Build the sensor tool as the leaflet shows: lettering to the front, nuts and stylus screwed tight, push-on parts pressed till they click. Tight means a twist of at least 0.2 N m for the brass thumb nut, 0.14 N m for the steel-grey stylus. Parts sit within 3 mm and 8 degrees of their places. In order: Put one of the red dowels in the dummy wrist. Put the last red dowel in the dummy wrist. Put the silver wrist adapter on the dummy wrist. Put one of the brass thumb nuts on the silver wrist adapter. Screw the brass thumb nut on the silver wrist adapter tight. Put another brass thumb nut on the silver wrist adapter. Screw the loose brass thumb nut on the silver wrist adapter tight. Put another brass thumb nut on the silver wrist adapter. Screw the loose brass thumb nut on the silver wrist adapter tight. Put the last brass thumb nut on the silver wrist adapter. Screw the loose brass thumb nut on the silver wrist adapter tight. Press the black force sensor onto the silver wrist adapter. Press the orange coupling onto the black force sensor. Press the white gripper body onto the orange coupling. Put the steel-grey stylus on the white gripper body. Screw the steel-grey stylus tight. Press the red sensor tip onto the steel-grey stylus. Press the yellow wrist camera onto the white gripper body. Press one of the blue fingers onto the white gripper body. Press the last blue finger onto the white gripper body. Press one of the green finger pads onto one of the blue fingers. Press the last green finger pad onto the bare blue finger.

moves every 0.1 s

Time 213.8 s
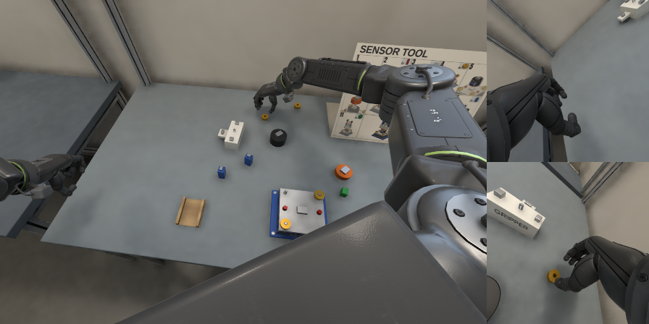C558 R520631391500600500411500546036t513515605i518564605m503564605r489563602l477566592e578561323 L398611305500600500499500400020t514483590i514438592m505464562r491466555l482468550e373543215 E477557

hold
Rt500499500i500501500
Rt500494501i500508501m500504501r500496498l500499500
Rt500485501i501514501m501513501r501483489l502487497
Rt500478500i502521500m502521501r502470469l505471485
Rt500479498i502518498m502521499r502474462l506468466
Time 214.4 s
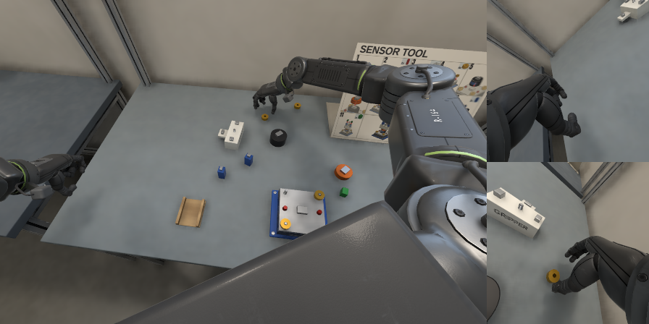C558 R520631391500600500411500546061t512502606i519578607m504575607r490546591l478552589e578561323 L398611305500600500499500400020t514483590i514438592m505464562r491466555l482468550e373543215 E477557

Rm501515499r501487468l504481465
Rl502494475
Ri500503499r500500494l500500490
hold
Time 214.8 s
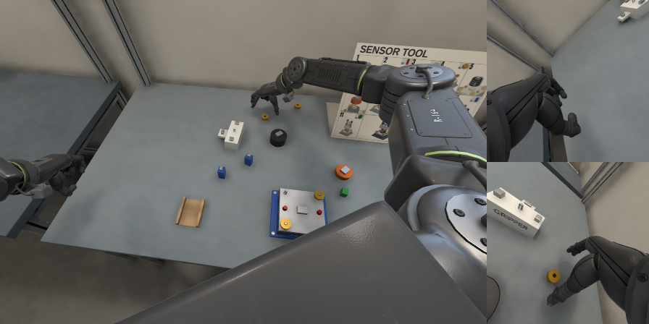C558 R520631391500600500411500546081t512490603i520587605m505590606r491533559l482532554e578561323 L398611305500600500499500400020t514483590i514438592m505464562r491466555l482468550e373543215 E477557

R501502499t500510501i500495500m500494499r500501496l500501496
R502507499t500516502i500488501m500489500l500501497
R502511499t500515501i500487501m500488500
R503514498t500512500i500489500m500488500
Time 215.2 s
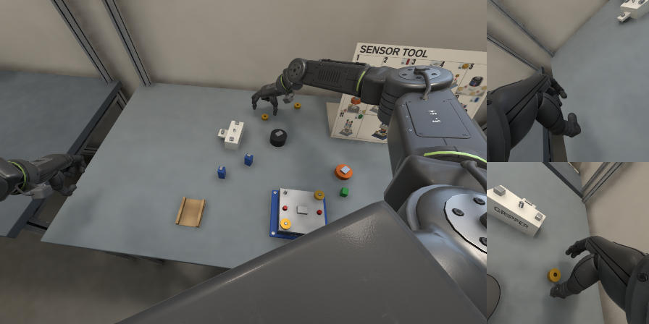C558 R520632391500600500411500546064t512502605i520578606m505580605r491534556l482533550e578562323 L398611305500600500499500400020t514483590i514438592m505464562r492466555l482468550e373543215 E477557

R503516498500500499500t500510500i500490500m500488500
R502517499t500505500i500491500m500489500
R501517499t500504500i500496500m500495500
R500515499i500500499m501500500
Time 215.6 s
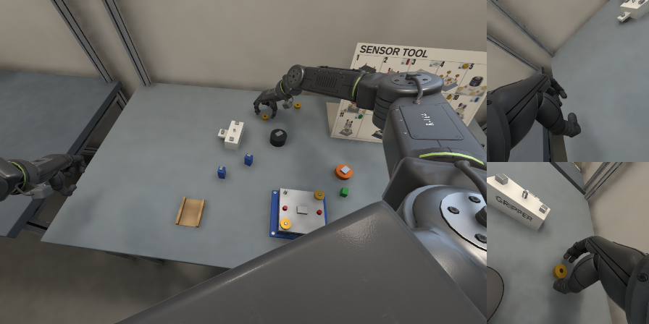C558 R520638391500600500411500546044t513511605i520567606m505568605r491534555l482533550e576565323 L398611305500600500499500400020t514483590i514438592m505464562r491466555l482468550e373543215 E477557

R500512498t500509499i500498499m500498499r500500499l500500499
Rt500501500i500499500m500498500r501500500l500499500
Rt500504499i500496500m500496499r500500499
Rt500497500i500500501m500499500r500500501l500500501
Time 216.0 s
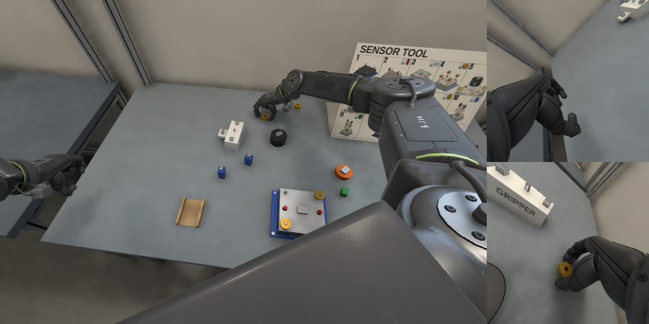C558 R520641391501600500411501546039t513515604i520566605m505567605r492534555l482533550e575567323 L398611305500600500499500400020t514483590i514438592m505464562r491466555l482468550e373543215 E477557

hold
Ri500501500
hold
Rt500505500i500494499m500496500
Rt500505500i500495500
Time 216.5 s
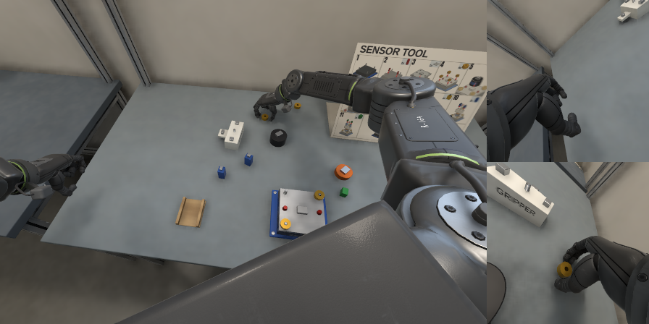C558 R520641391501600500411501546036t512515604i520563605m505564605r492534556l482533551e575567323 L398611305500600500499500400020t514483590i514438592m505464562r491466555l482468550e373543215 E477557

Ri500495500m500496500
R500499499500499500500t500504500i500496500m500496500
Rt500504500i500495500m500496500
Ri500495500m500496500
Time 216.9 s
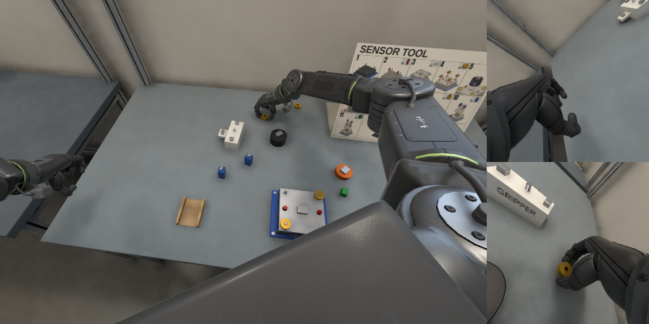C558 R520641391501600500411501545026t513520604i520558605m505559605r492534556l482533551e575567323 L398611305500600500499500400020t514483590i514438592m505464562r492466555l482468550e373543215 E477557

Rt500504500i500496500m500496500
Rt500504500i500495500m500496500
Rt500499500i501500500m500496500
Rt500501500i500499500m500501500
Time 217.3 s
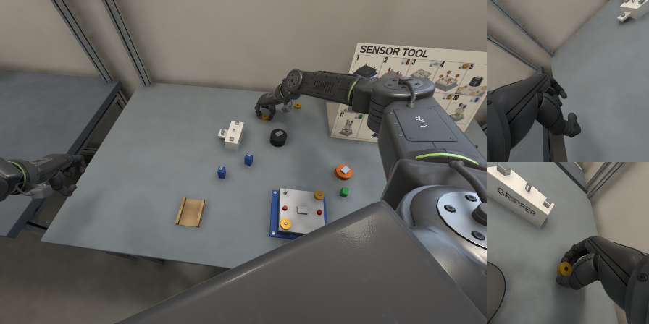C558 R520641391501600500411501545023t513521605i520555606m505556605r492534556l482533551e575567323 L398611305500600500499500400020t514483590i514438592m505464562r491466555l482468550e373543215 E477557

Rt501510498i499496499m500497499r500500499l501500499
Rt502518495i499492498m500495498r500500497l501500498
Rt501516496m500494498
R501493497i499491497m500492497l501500498
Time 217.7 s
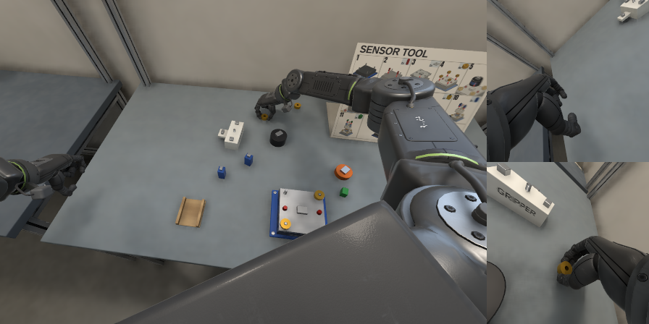C558 R520641391501600500411501545020t513523604i520555606m505556605r492534554l482533549e575567323 L398611305500600500499500400020t514483590i514438592m505464562r491466555l482468550e373543215 E477557

R501483494500498500500t501515496r500500498l501500498e507488500
R502473483500492500500i498491497r500500498e517482497
R504467467500483500500t502516495r500500498l500500498e527480492
R506467451500474500500t502517495r500500498l500500498e535482485
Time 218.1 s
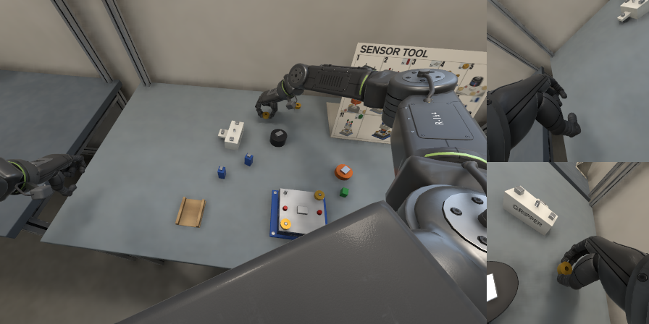C558 R521633385501600500407501536020t512523604i520554605m505556605r492534551l483533547e580563322 L398611305500600500499500400020t514483590i514438592m505464562r491466555l482468550e373543215 E477557

R507470440499468501500t503519494i498490497m499491497r500500498l500500498e535485483
R508475434499465501500t503521493i498489497m499490497r500500498l500500498
R508479432499464500500r500500498
R508482431499463500500r500501498l500501498
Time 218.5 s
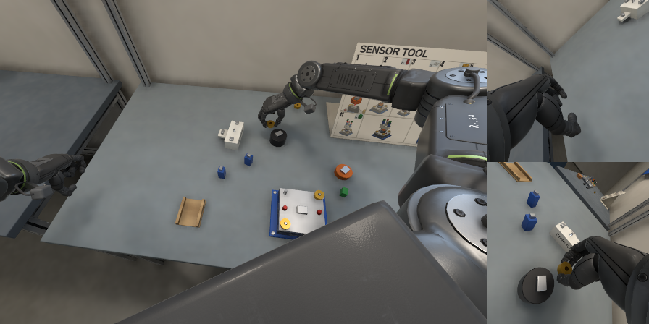C558 R523626365500600501400500500019t513523604i520555605m504555605r492533549l482533544e591558316 L398611305500600500499500400020t514483590i514438592m505464562r491466555l482468550e373543215 E477557

R508484430499462500500t502520493
R508486429498462500500
R508488428498462500500
R508490428498461500500r499501499l500501499e514493488
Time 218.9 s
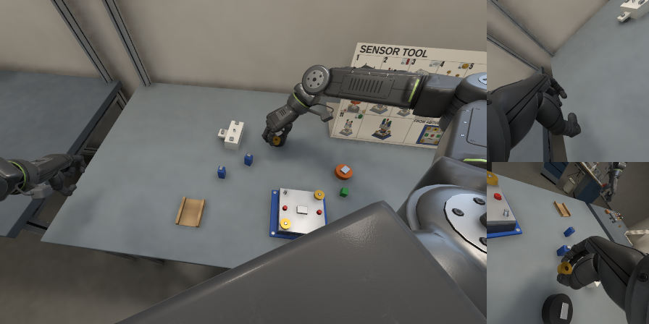C558 R525622344500600501408501461019t513523604i520555606m504555605r492534548l482534543e599556310 L398611306500600500499500400020t514483590i514438592m505464562r491466555l482468550e373543215 E477557

R508492428499461500500
R508493428499461500500
R508495428499462500500
R508498432499464500500
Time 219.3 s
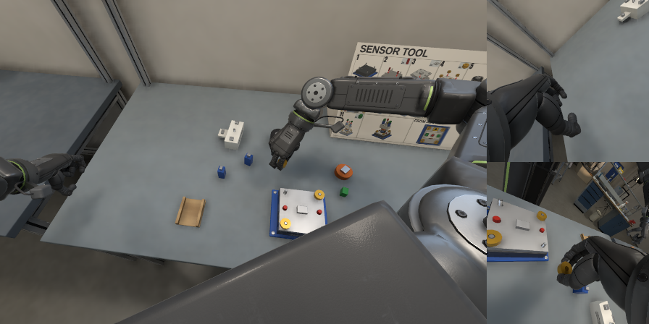C558 R528619322500600501431501427019t513523604i520555606m504555605r491535547l482535542e603554306 L398611306500600500499500400020t514483590i514438592m505464562r491466555l482468550e373543215 E477557

R507502439499467499500
R506507452498474499500
R504512469499483500500
R502512484499491500500
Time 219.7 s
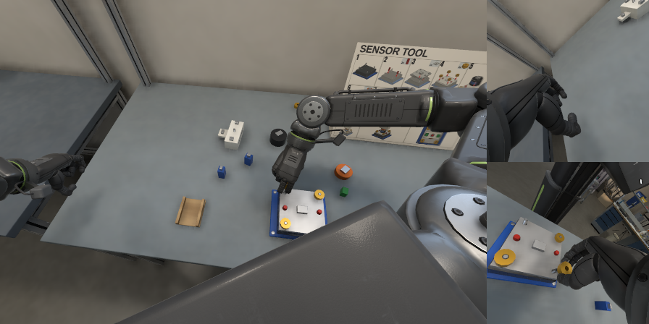C558 R529621308500600501452501412019t513523604i520555606m504555605r491535547l482535542e604555305 L398611306500600500499500400020t514483590i514438592m505464562r491466555l482468550e373543216 E477557

R501509493
hold
hold
hold
Rt501519494m501490496r500501500
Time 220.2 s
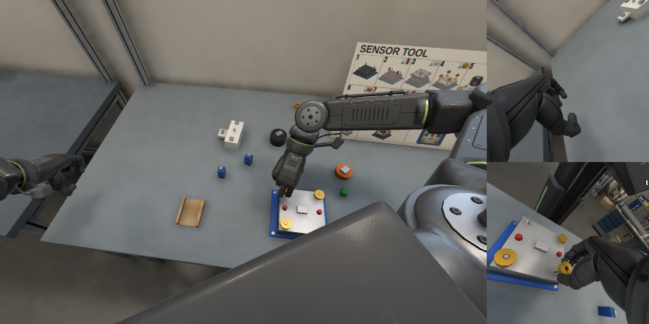C558 R530624307500600500455500411019t513523604i520555606m504555605r491535547l482535542e603556306 L398611306500600500499500400020t514483590i514438592m505464562r492466555l482468550e373543215 E477557

hold
hold
R501501500
R502503500t501517495i499491497m499492497
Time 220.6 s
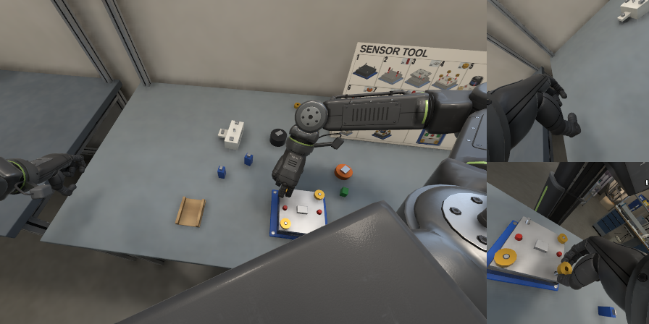C558 R530624307500600500455500411019t512523604i520554605m506555605r491536547l482535542e603556306 L398611306500600500499500400020t514483590i514438592m505464562r492466555l482468550e373543215 E477557

R502504500t501514496i499492498m499493497
R501504500
R500503499i499493498
R500503499
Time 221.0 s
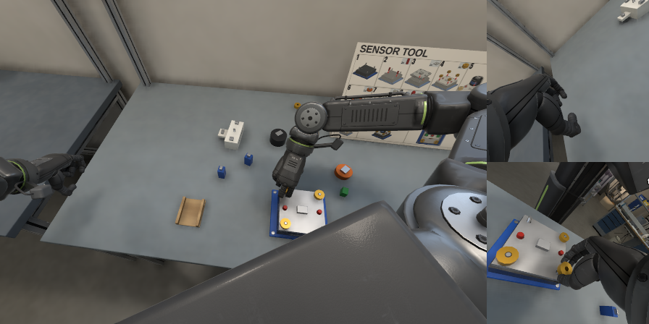C558 R530625307500600500455500411020t512523604i520554606m505555605r491536547l482535542e603557306 L398611306500600500499500400020t514483590i514438592m505464562r491466555l482468550e373543215 E477557

R500503499
R501503499
hold
hold
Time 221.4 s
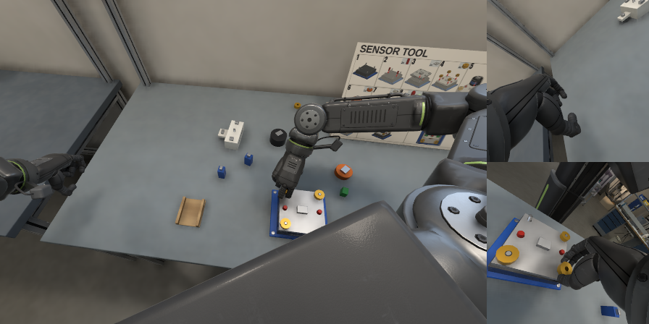C558 R530626307500600500455500411020t512523604i520554606m505555605r491536547l482535542e603557306 L398611306500600500499500400020t514483590i514438592m505464562r491466555l482468550e373543215 E477557

hold
hold
R500502499
R499504499
R499506499
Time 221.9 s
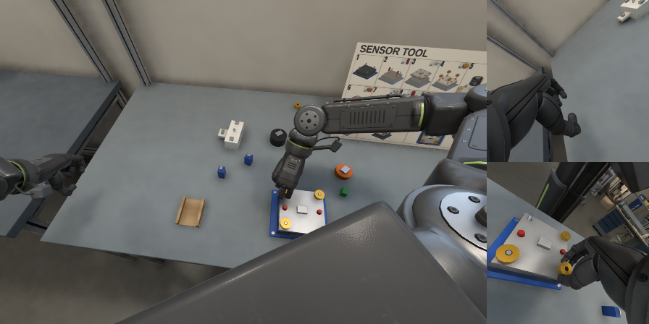C558 R530627307500600500455500411020t512523604i520554606m505555605r491536547l482535542e603557306 L398611306500600500499500400020t514483590i514438592m505464562r491466555l482468550e373543215 E477557

R499506499500503500500
R500504499500515500500
R500502499500530500500
R500500499500545500500t502516495i498492497
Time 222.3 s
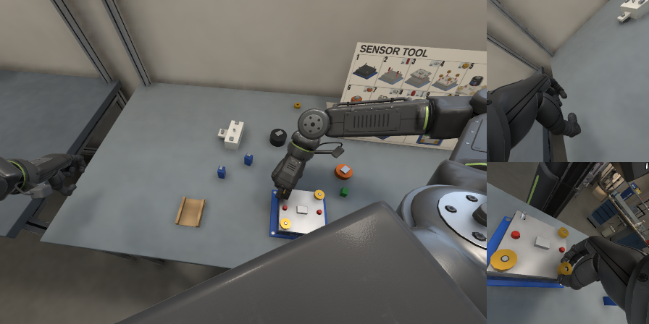C558 R530628307501600500444500417019t512523604i520554605m505555605r491536547l482535542e604557304 L398611306500600500499500400020t514483590i514438592m505464562r491466555l482468550e373543215 E477557

R500500499500555501500
R500500499500561501500
R500500500501562501500t503518494i499491497m500493497
R500500500501558501500t504520494i499490497m500492497
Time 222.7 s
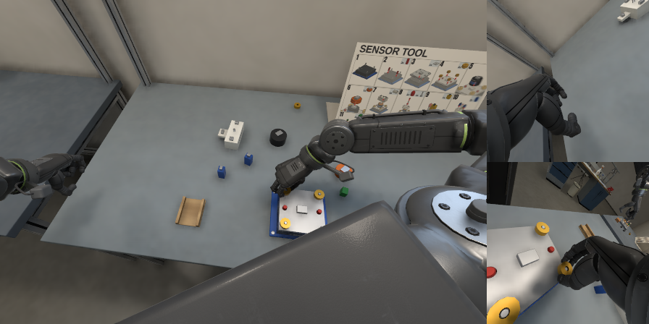C557 R530629307502600500404501473019t512523604i520554605m505555605r491536547l482535542e612554294 L398611306500600500499500400020t514483590i514438592m505464562r491466555l482468550e373543216 E477557

R500500499500552501500i498489497m500491497
R500500499500545501500
R500499499500537501500
R500499499501525501500
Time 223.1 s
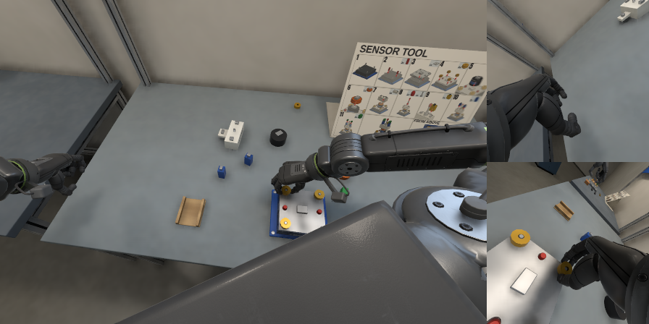C557 R530628307501600499402501520019t512523604i520554605m505555605r491536547l482535542e616551287 L398611306500600500499500400020t514483590i514438592m505464562r491466555l482468550e373543216 E477557

R500499499501514501500
hold
hold
hold
